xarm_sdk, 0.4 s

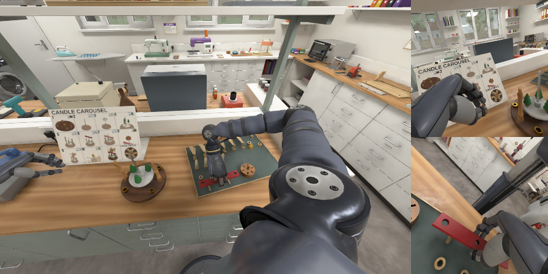R 325 -327 60, 0 0 -100, -91 42 0, 25, tips 15 26 125, 24 66 125, 6 66 125, -10 41 58, -21 41 53. L 685 152 212, -9 -62 -78, -69 60 -40, 5, tips 15 -37 125, 21 -57 126, 4 -57 126, -12 -57 122, -28 -60 109. Base. Head -41 43. Camera 112 -55 637, 55 -48 -68, -66 -75 0
right.set_servo_cartesian([324.6, -327.1, 60.0, -179.9, 0.3, -114.9])
right.set_gripper_position(221)
right.move_thumb(14.7, 25.9, 124.6)
right.move_index(23.8, 65.6, 125.3)
right.move_middle(6.4, 66.1, 125.2)
right.move_ring(-9.6, 40.7, 58.1)
right.move_little(-21.4, 40.6, 53.1)
left.set_servo_cartesian([684.8, 152.4, 211.7, -152.6, -29.0, -145.4])
left.set_gripper_position(42)
left.move_thumb(15.0, -37.1, 124.5)
left.move_index(21.0, -56.6, 125.5)
left.move_middle(4.1, -57.0, 125.6)
left.move_ring(-12.5, -57.5, 121.9)
left.move_little(-27.8, -59.8, 109.3)
base.move(0.0, 0.0, 0.0)
head.move(-41.4, 43.0)

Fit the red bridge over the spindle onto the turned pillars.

right.set_servo_cartesian([323.7, -326.8, 67.4, -180.0, 0.3, -114.9])
right.set_gripper_position(88)
right.move_thumb(17.7, 43.9, 119.6)
right.move_index(22.5, 56.8, 122.9)
right.move_middle(6.0, 58.5, 122.2)
right.move_ring(-10.6, 41.8, 55.9)
right.move_little(-21.4, 41.3, 51.4)
left.set_servo_cartesian([684.8, 152.5, 211.6, -152.6, -29.0, -145.4])
left.set_gripper_position(46)
left.move_thumb(14.7, -36.3, 125.1)
left.move_index(21.0, -56.8, 125.6)
left.move_middle(4.1, -57.1, 125.6)
left.move_ring(-12.5, -57.4, 121.9)
left.move_little(-27.8, -59.0, 109.3)
head.move(-41.3, 43.0)
